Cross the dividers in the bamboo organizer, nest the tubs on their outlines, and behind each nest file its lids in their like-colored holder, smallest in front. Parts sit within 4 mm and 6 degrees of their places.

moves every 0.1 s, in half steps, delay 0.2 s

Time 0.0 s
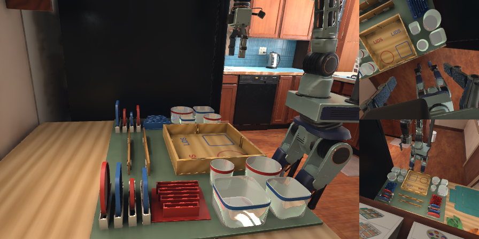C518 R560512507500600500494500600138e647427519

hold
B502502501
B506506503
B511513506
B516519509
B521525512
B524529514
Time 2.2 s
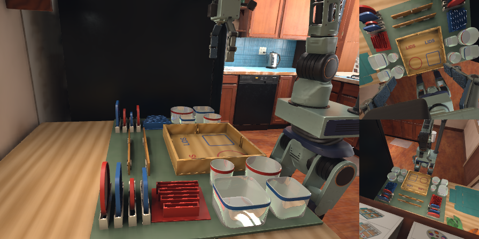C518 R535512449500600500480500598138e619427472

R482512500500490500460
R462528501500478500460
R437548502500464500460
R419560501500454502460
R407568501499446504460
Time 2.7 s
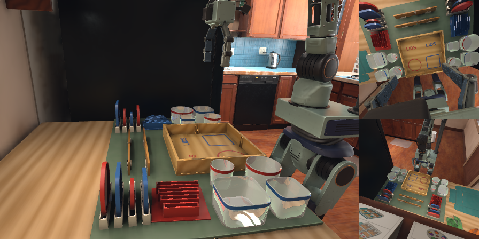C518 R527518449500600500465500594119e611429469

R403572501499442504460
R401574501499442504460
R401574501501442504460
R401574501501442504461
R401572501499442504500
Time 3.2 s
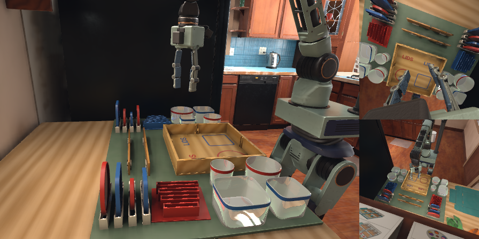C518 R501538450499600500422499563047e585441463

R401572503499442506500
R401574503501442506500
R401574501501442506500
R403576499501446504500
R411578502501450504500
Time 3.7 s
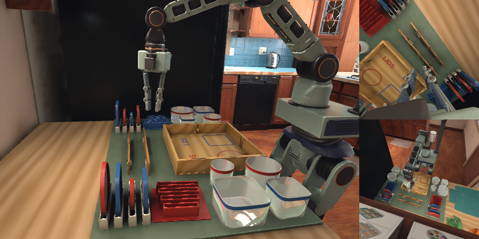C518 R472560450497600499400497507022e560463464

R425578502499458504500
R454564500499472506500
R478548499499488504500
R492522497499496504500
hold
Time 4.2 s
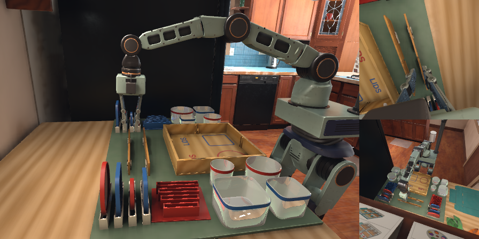C518 R458576451496600499402496481022e547489465

hold
hold
R500514500
R500528500
R500540498500502502500
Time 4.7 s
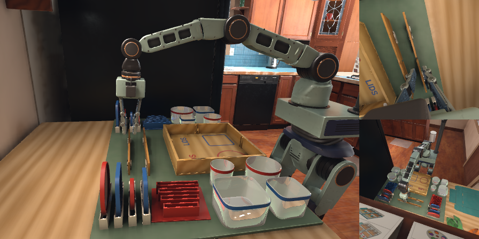C518 R458578451495600499402494480022e547489465

R498542498
R498538500
R498528500
R498514500
hold
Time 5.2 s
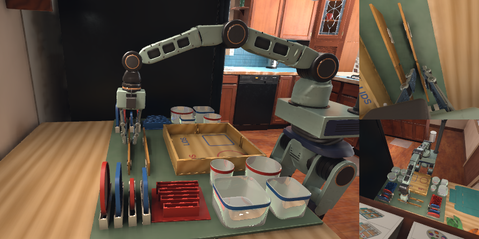C518 R458588451494600499402494481022e545493465

hold
hold
R500500500500500500478
hold
hold
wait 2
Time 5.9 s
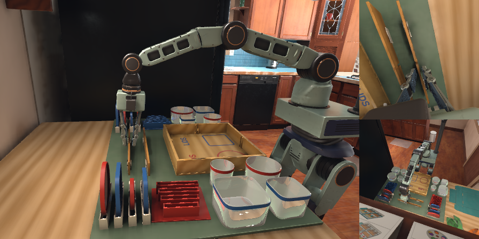C518 R458588450494600499402494481010e545493465

hold
R500488500
R500466500
R510446501500506500500
R528436502500516500500
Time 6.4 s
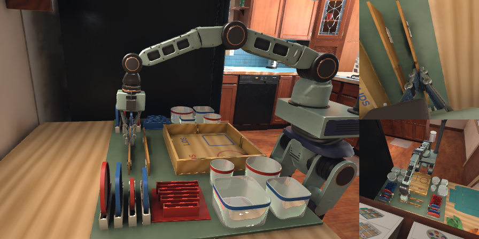C518 R458587451494600499402494481005e546491465

R558440506498530498500
R588452508499548496500
R608468511497558495500
R613480511499560496500e571406485
R615490512499562494500e569422481
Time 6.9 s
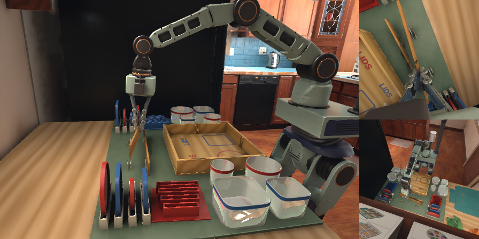C518 R475572452494600499401494515005e559465465

R613496511499562494500e565434485
R613500511499562494500e564442489
R615502512499562494500e564448491
R613500511499562494500e566454493
R612500511499562496500e565458495
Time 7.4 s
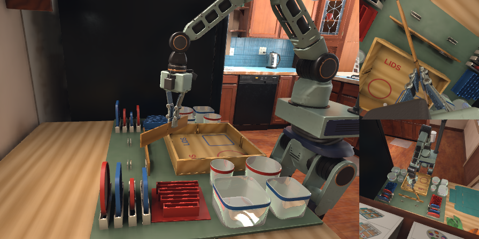C518 R507570455496600500426497568005e578446462

R612502511499560496500e563462496
R606504510501558496500
R587506510501548494500
R562508506501534496500
R534506503501520496500
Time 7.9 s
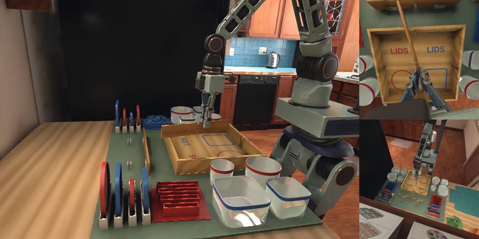C518 R535571458498600500472499596005e595436461

R512502502
R502500500
R500500500500500500500
hold
hold
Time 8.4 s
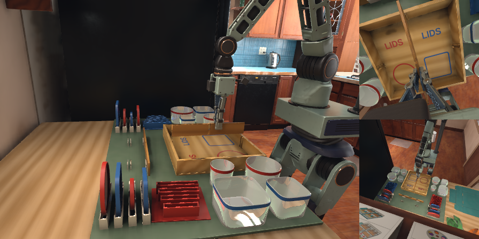C518 R540572458500600500481500598005e597435461

R498504500499500506500
R496508501501500510500
R498510500
R502512500
R502512500
R504508503500500498500
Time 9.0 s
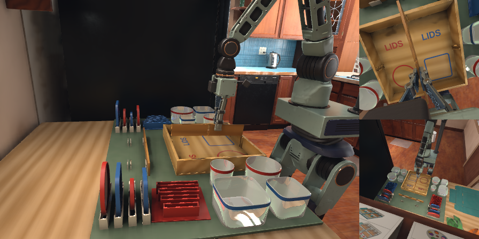C518 R539574458495600501481498598005e597435461

R502510500501500496500
R498516500501500494500
R496522499
R498528500
R500534502
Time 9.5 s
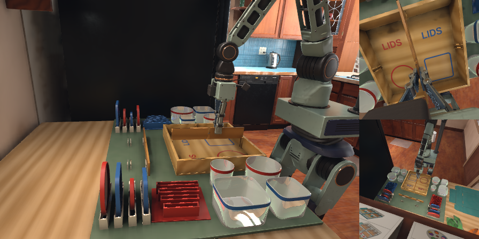C518 R539577458499600501481499598005e593437459

R500536502
R500528502
R500518502
R500510502
hold
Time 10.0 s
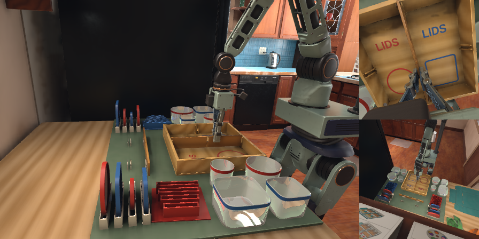C518 R539586459499600501480499598005e586441458

hold
hold
R500500500502500500516
hold
hold
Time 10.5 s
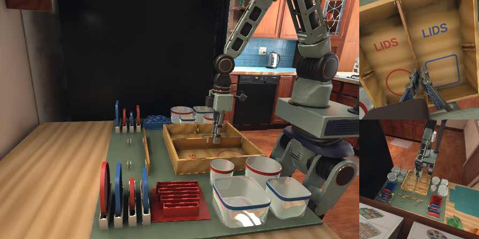C518 R539587459499600501480499598008e586441458

hold
R502488500
R502466500
R494452501500496500500
R480450499500488500500
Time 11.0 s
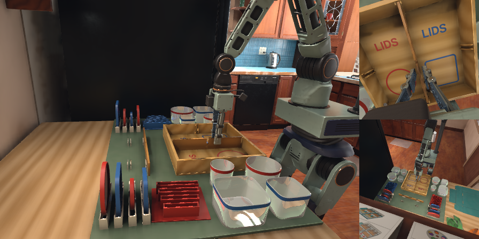C518 R539583459499600502480498598022e589439458

R458464496500472498500
R434480493500456498500
R416494491500446498500
R406500491500438500500
R404502491498436500500
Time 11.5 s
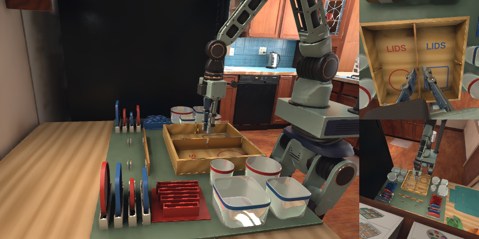C518 R526575457499600501451498587022e586440460

R404500493498436500500
R404500491500436502500
R404500491500436502500
R404502491500436502500
R404502491500436502500
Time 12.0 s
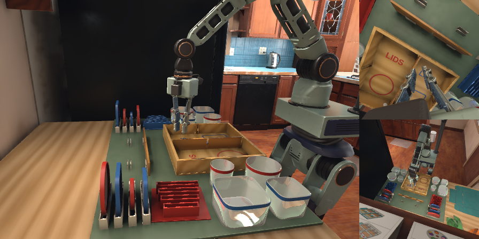C518 R500575455500600501410500543022e570452464

R406502491498438502500
R410502492498440502500e449568507
R426506494500452502500
R450510493500468502500
R472508496500482502500
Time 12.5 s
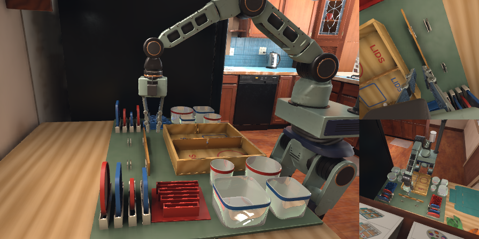C518 R476576453500600500401500489022e555470467

hold
hold
R500500500500500502500
hold
R500500500
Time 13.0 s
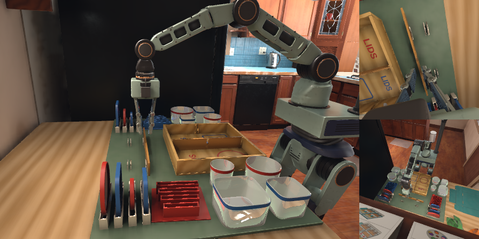C518 R472577453499600500402499481022e553474467

R500512500
R500534502
R499550504
R500552502
R498536500
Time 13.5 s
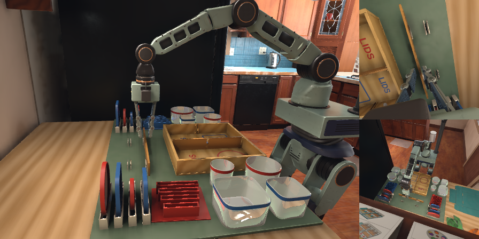C518 R472584453500600500402500481022e551477467

R500516500
R500502500500500502500
R500500500
hold
R500500500500500500478
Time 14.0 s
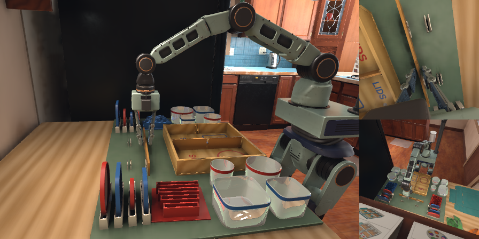C518 R472588453499600500402499481022e550479467

hold
hold
hold
hold
hold
R500488500
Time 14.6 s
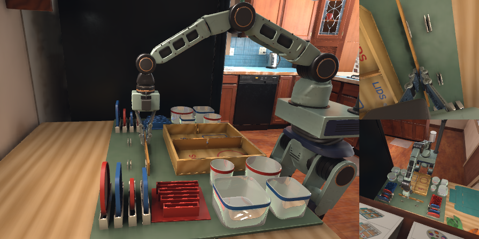C518 R472588453499600500402499481005e550479467

R500468500
R508450501
R524440505
R553442511
R582450517
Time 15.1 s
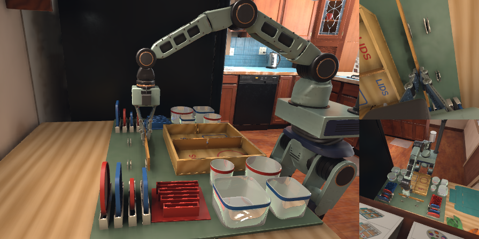C518 R473581454498600500402498481005e554472468

R606464522
R614480524
R618492524
R620496524501500496500
R616500524
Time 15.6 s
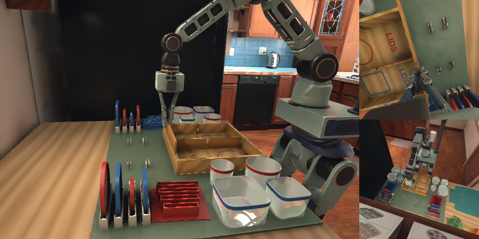C518 R498571459497600500402497481005e573448472

R608502523
R590506518
R561508512
R533510507
R512504504
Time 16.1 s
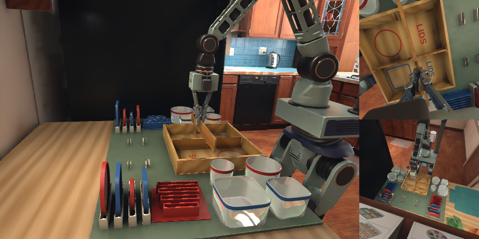C518 R527571464498600500402498481005e589437475

hold
R500500500
hold
R500502498498500500500
R498502498494500499500
R498506500
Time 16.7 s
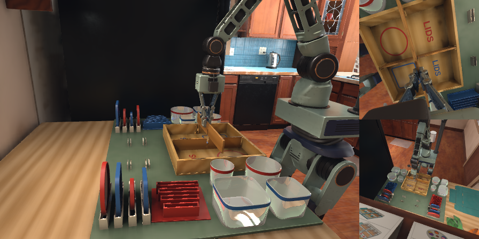C518 R529572465499600500402499481005e589437475

R498510502
R500512500
R500508502
R500508502502500500500
R500512500504500503500
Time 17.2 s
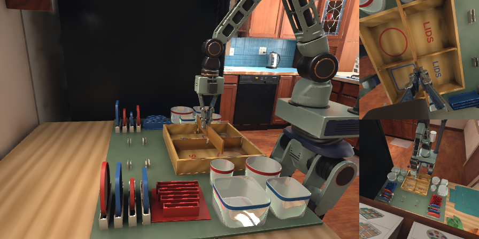C518 R529575465499600497402499481005e587438476

R500516500506500503500
R500518502
R500520502
R500520500
R500524500
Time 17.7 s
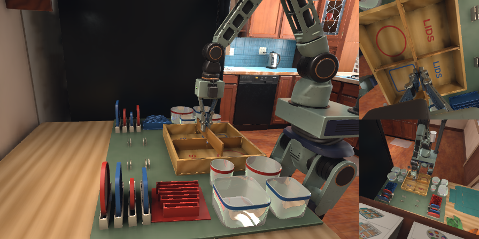C518 R529579465498600500402498481005e584440475

R500530500
R500538500
R500542500
R502534498
hold
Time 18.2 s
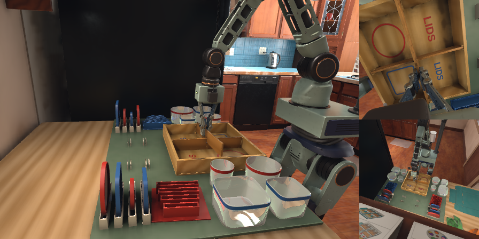C518 R529583465497600500402497481006e581442474

hold
hold
R500506500
R500494500502498498500
R502484500506498499500
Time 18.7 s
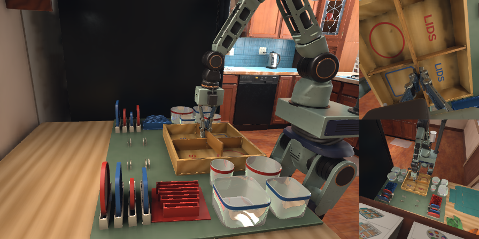C518 R529584465498600500402498481005e581442474

R502474502510498501500e520488474
R500470500512498504500e524486473
R500474498510500501500e519488478
R500484500506500501500e512494489
Re506496499
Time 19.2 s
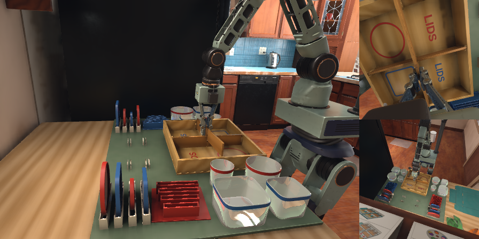C518 R529580465497600508402499480005e585440468

R500490502
R500490500
hold
R500496498498500500500
hold
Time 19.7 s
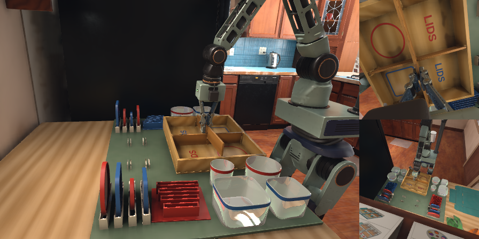C518 R529579465497599510402499480005e585440468

R500500500496500499500
R500508498494500499500
R500512498492500499500
R502514498492502499500
R502512498494502499500
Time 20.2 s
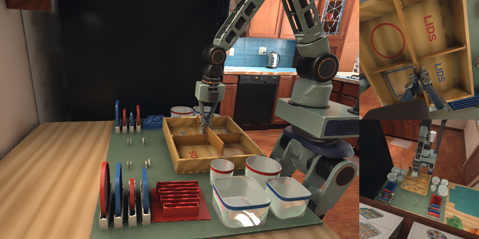C518 R529580465498600506402499480005e583441470

R500510500496500499500
R500506498496500499500
R500504498496500499500
R500502498
hold
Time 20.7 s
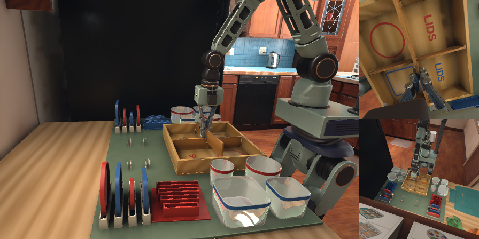C518 R529584465499600501402499481005e581442473

hold
R500506500500502500518
hold
R500506500500500500500
hold
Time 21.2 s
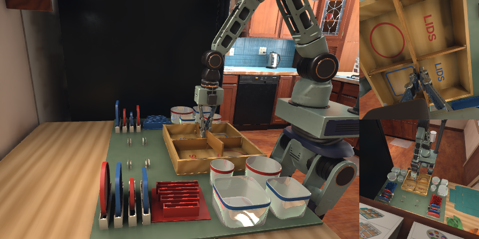C518 R529584465498600501402498481009e580443473

hold
hold
R500494500
R502476500
R502456500
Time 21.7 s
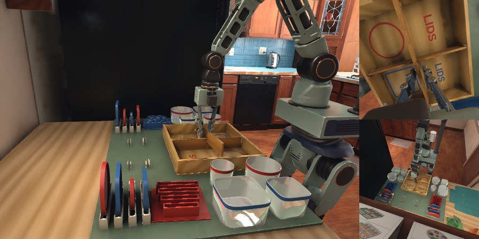C518 R529584465498600501402498481024e581442473

R500440500
R497436494
R493448479
R488464458
R479480429
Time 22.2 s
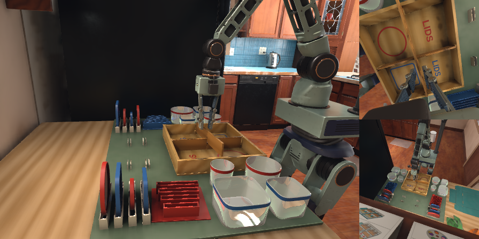C518 R529570463498600500402498481024e590437473

R471490405
R468498393
R468500391498500500500
R470500395
R472500409
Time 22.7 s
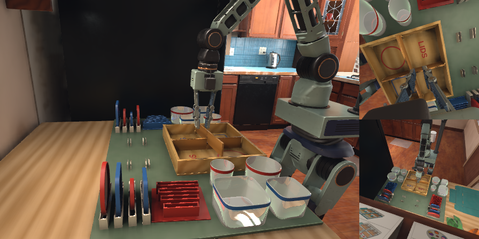C518 R521567438499600500402499481024e585441464

R479500433
R488500458
R496500483
hold
R500500500
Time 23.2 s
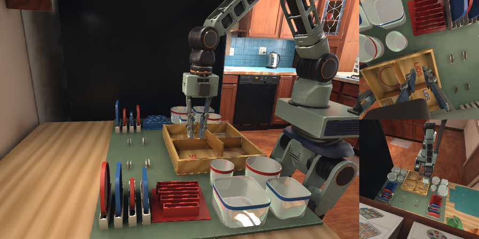C518 R516567422499600500402499481024e580446457

hold
R506500501
R521500507496500499500
R541500512492500499500
R560500516488498498500
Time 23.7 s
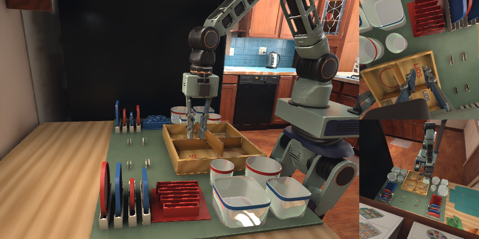C518 R518567423499600499402499481024e581444458

R571502516488498498500
R569506515488500496500
R557514512490500497500
R534526505
R512532500498500498500e487508490
